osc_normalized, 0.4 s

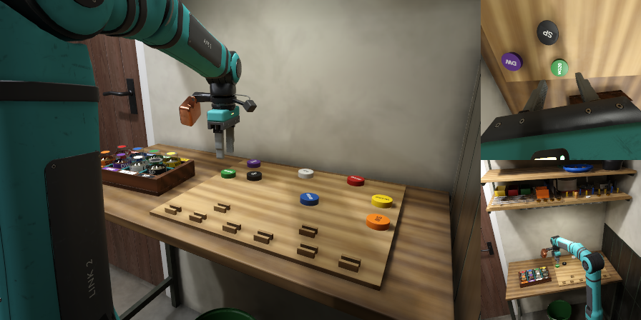R 653 127 83, -1 0 -100, -100 -10 0, 55. Camera -65 -295 331, 84 44 -31, 46 -89 -2

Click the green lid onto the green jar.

[0.007, -0.015, -0.083, 0.000, 0.000, 0.000, -0.01]
